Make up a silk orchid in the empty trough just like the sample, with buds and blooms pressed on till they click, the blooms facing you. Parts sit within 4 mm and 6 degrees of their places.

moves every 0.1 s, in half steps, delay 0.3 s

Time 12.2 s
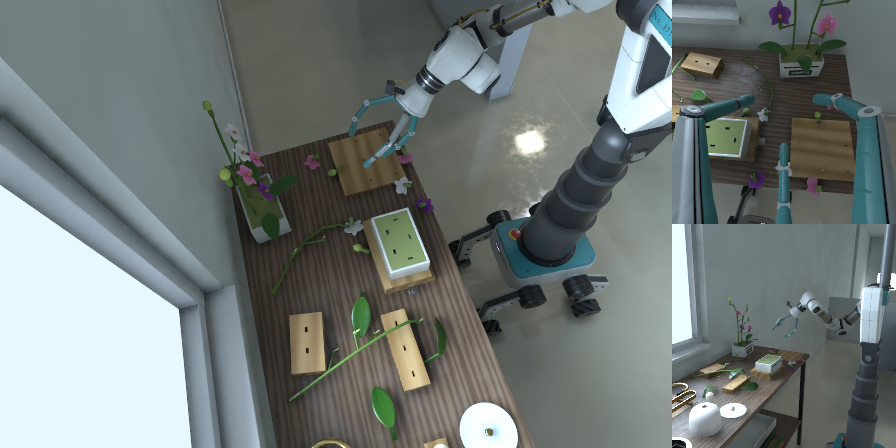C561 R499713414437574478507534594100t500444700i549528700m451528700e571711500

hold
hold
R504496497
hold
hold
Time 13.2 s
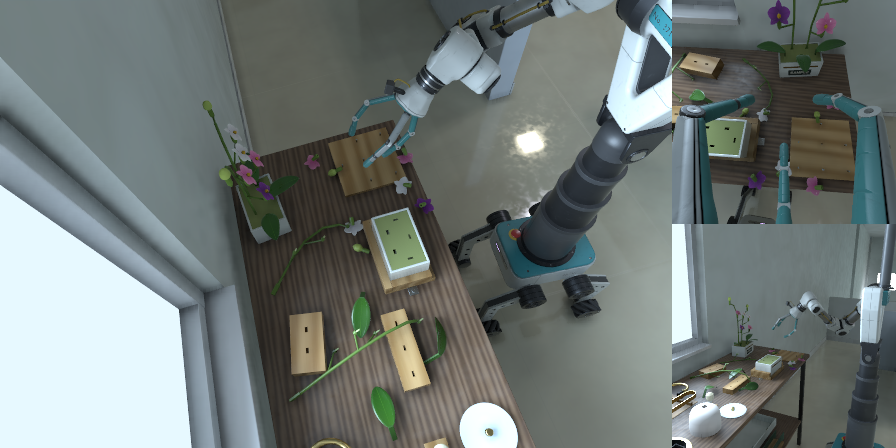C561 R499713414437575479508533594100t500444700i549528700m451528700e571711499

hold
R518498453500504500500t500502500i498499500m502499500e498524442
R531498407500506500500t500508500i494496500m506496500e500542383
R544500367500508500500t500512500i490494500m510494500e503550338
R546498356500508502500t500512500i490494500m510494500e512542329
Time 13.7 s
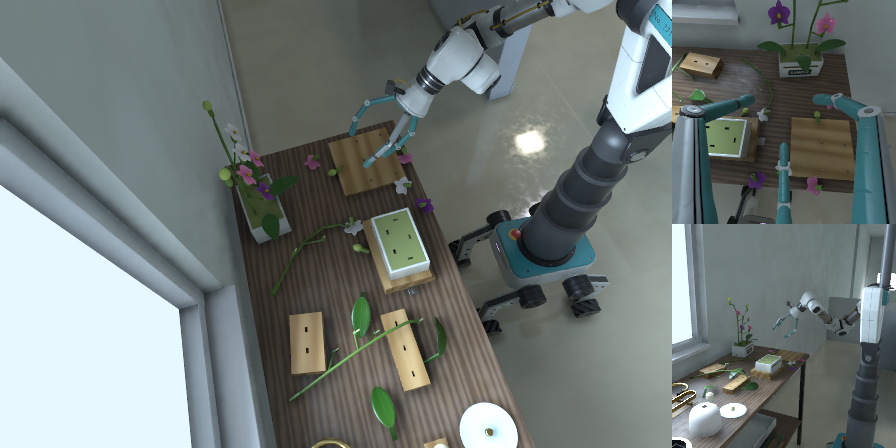C561 R499713414437575479508533594100t500444700i549528700m451528700e571711499

R549500358500508502500t500512500i490494500m510494500e523532333
R547500360500508502500t500511500i490494500m510494500e532524338
R547500360500510502500t500512498i484491497m515491497e540514343
R547500360500508500500t500501500i499499500m501499500e549506346
R549500362500508500500t500503499i496498499m504498499e558498350
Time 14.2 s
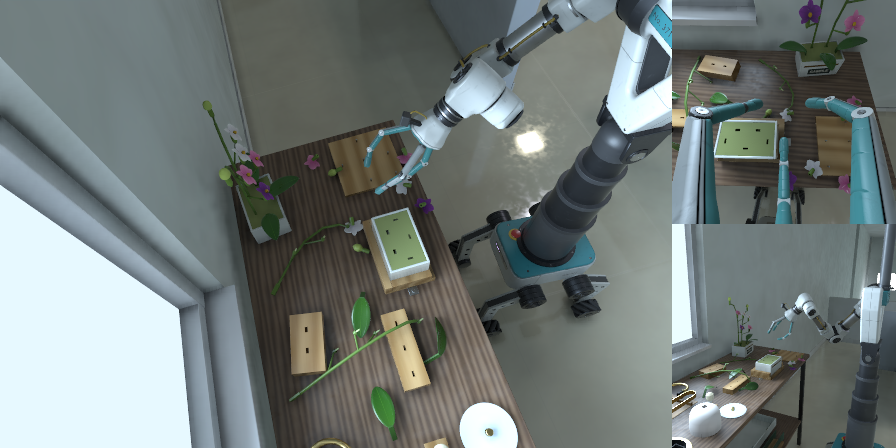C561 R508714388436575482513534593068t500461700i536520700m465520700e573720462

R547500364500508500500t500498501i504502501m497502501e565492360
R543498377500508502500e565488374
R537498392500506502500e562486394
R529500417500504502500e550486422
R520498443e537488446
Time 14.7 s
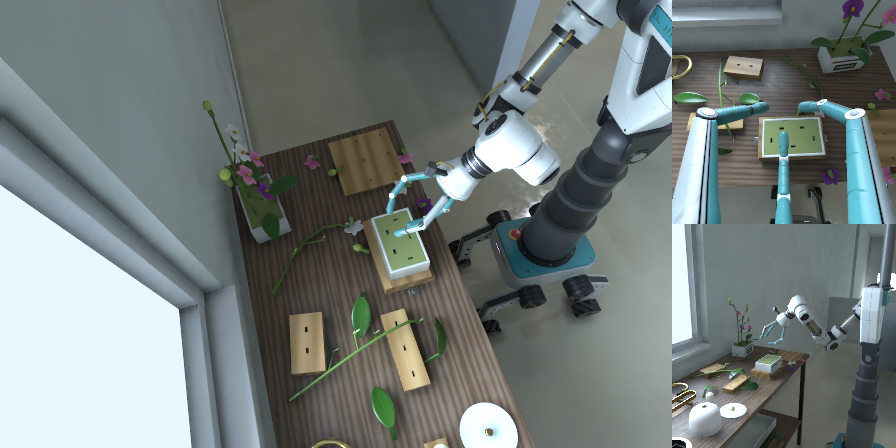C561 R516714362435575486518533593051t500468699i528516699m472516699e582721436

R512500468
R506498485
R503498495
hold
hold
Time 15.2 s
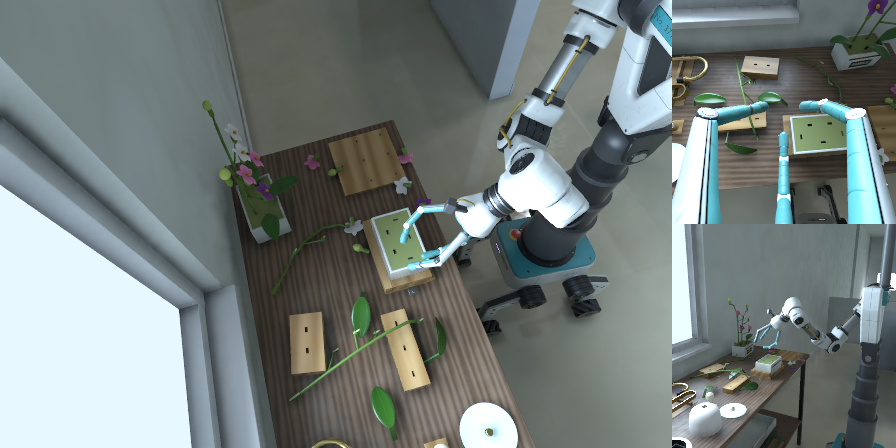C561 R521715345434574489521533592055t500466699i529517699m471517699e592718419

hold
hold
R500498502
hold
hold
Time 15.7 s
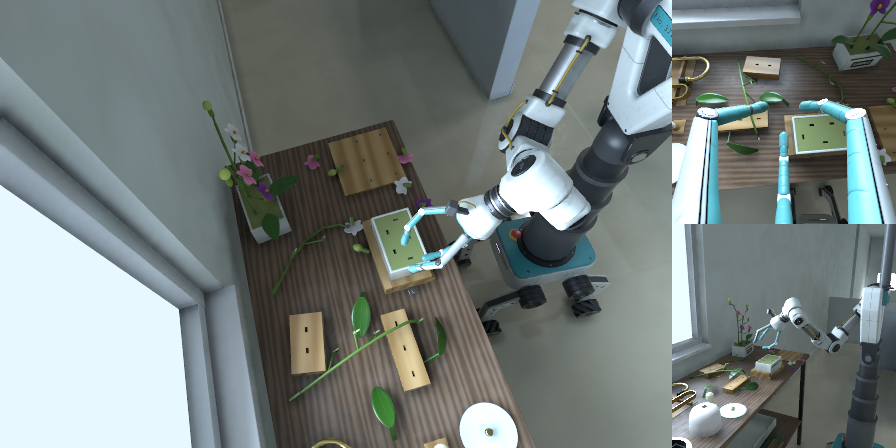C561 R521715344434574488521533592055t500466699i529517699m471517699e593718419

hold
hold
hold
hold
hold
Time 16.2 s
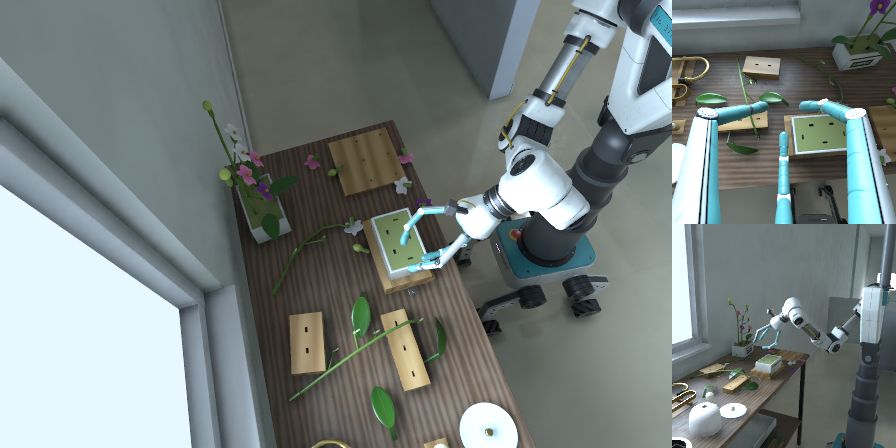C561 R521715345434574488521533592055t500466699i529517699m471517699e593718419

hold
hold
B505505500
B515514500
B525524500
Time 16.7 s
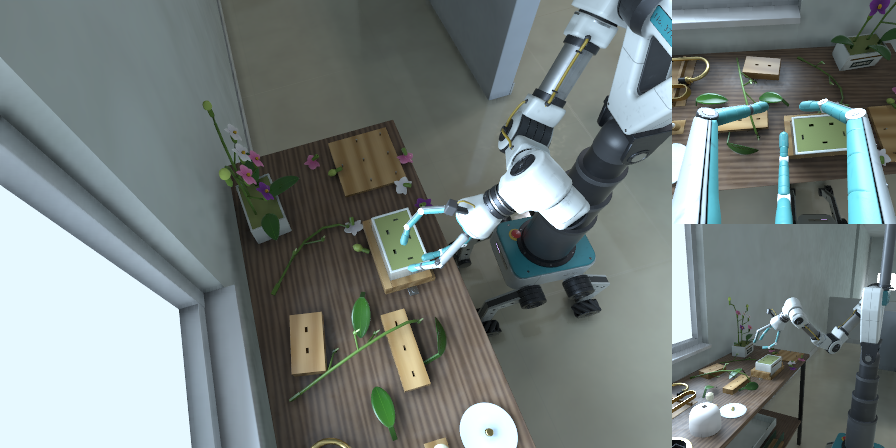C561 R521715345434574488521533592055t500466699i529517699m471517699e593718419

B533532500
B539538500
B542540499
B542539499
B537534500
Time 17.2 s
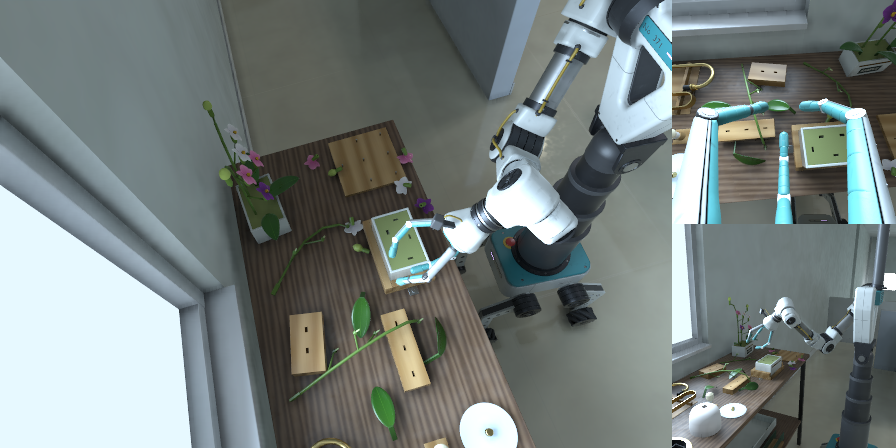C561 R511714332434574488521533592055t500466699i529517699m471517699e581717402

B530527500
B520518500
B509508500
hold
hold
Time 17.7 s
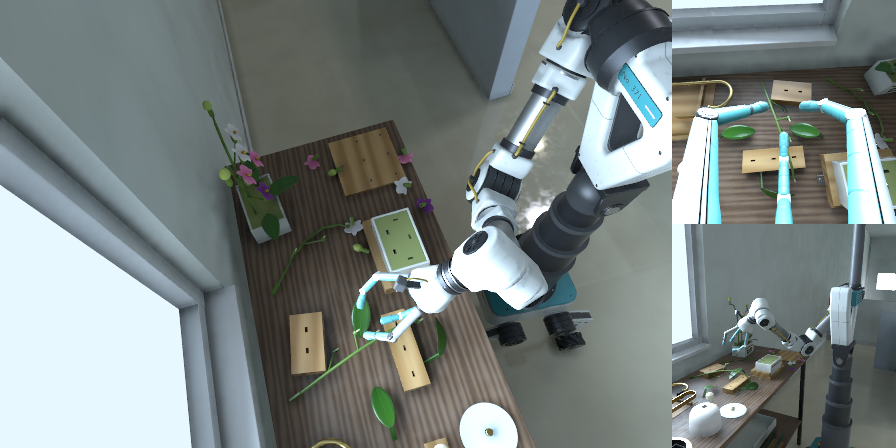C561 R496715309434574489521533592055t500466699i530517699m471517699e568718385

hold
hold
hold
hold
hold
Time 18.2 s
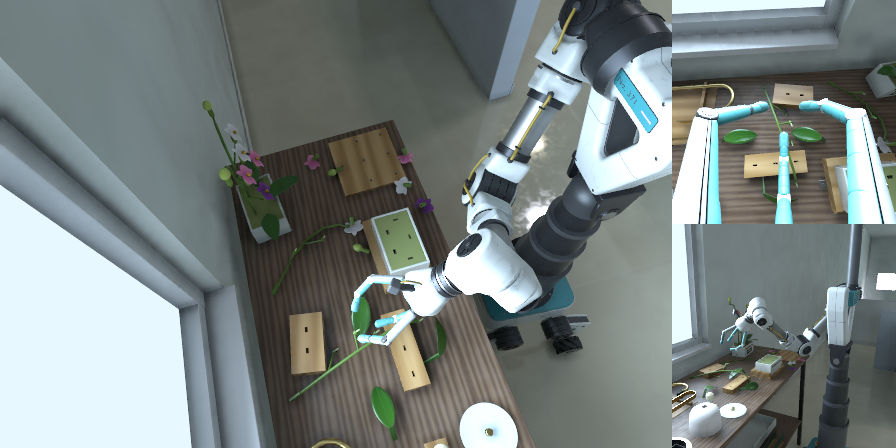C561 R494714310434574488521533592055t500466699i530517699m471517699e566718383

hold
hold
R468520531512490496500t500502500i499500500m501500500
R434542560525480492500t500507500i494497500m506497500
R407558586533472491500t500512500i490495500m510494500e439504571
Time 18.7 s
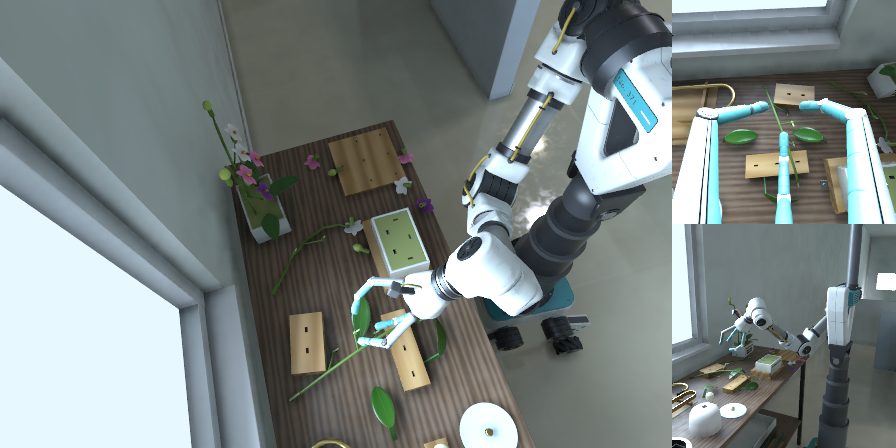C561 R495715308434574488521533592055t500466699i530517699m471517699e566718382

R400564593535470489500t500512500i490494500m510494500e434500578
R398564595535468489500t500512500i490494500m510494500e435494580
R400564593535468487500t500505500i491495500m508495500e438488575
R398562593535468487500t500505500i496498500m504498500e440484573
R400564593532466485500t500503500i496498500m503498500e441478571
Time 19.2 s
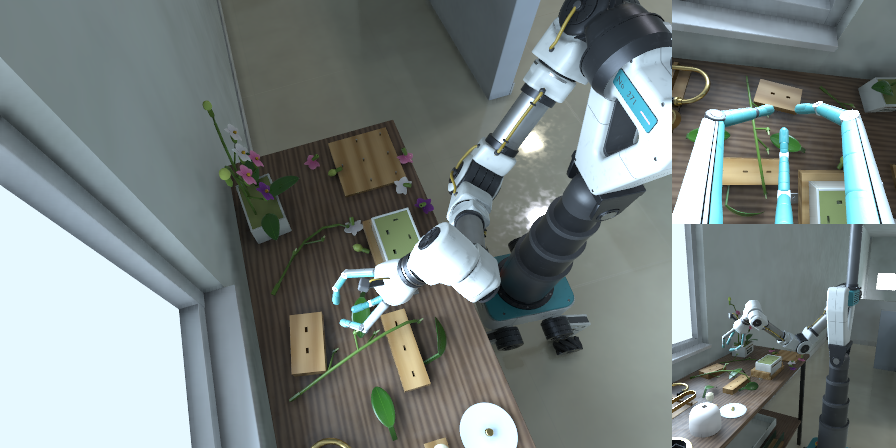C561 R482724320439579492510517598034t500478699i521512699m480512699e558719392

R400564593532466485500t500511497i489494496m511494496e443474569
R400564593530464486500t500501500i499499500m501499500e444468562
R400564591530464486500i501501501m499501501e445462556
R400562591528466484500
R409556584526468484500
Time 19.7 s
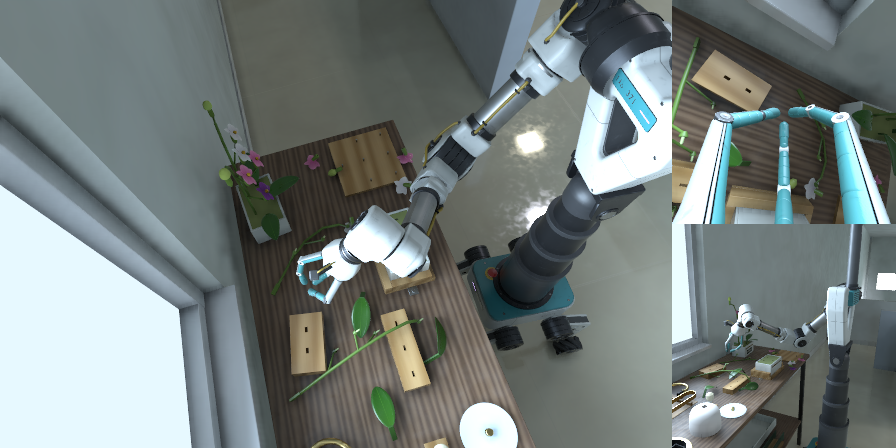C561 R461738340448586500486492599011t500488699i510506698m490506698e546715408

R420550574522472487500
R441538555517478490500
R459526538511484494500
R479512521506490497500
hold
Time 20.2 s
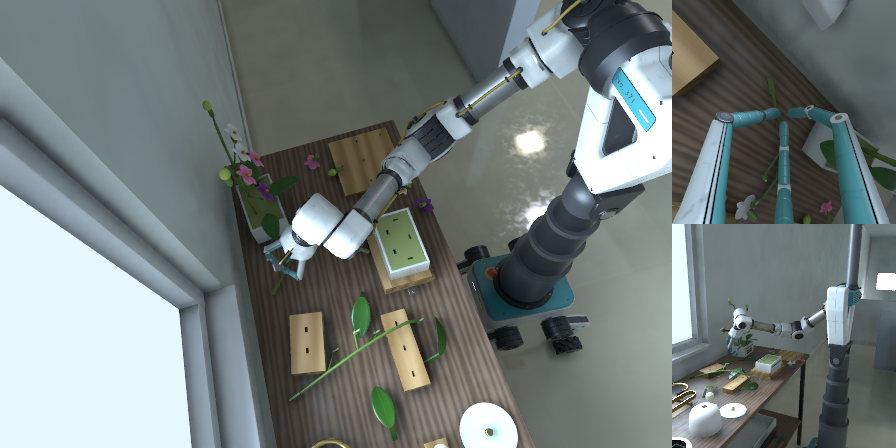C561 R441752359458591506461476589013t500487699i511507699m489507699e535707416

hold
hold
hold
hold
hold
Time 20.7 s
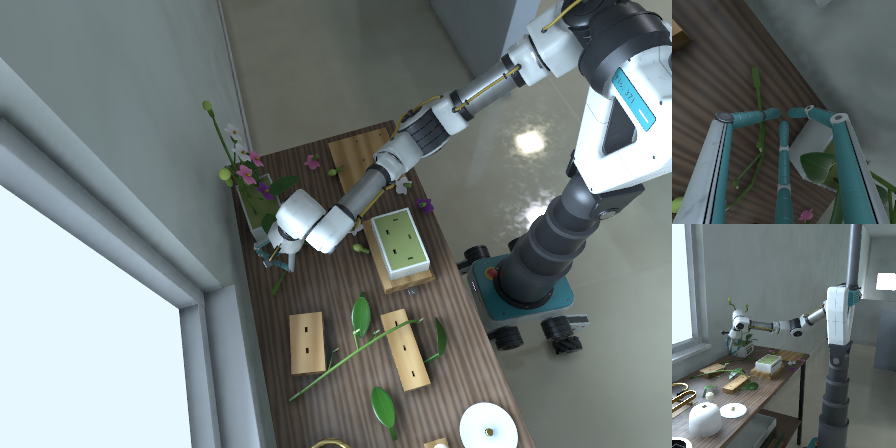C561 R435756365460592508453473584013t500487699i511507699m489507699e533704418

R503496495
hold
hold
hold
hold
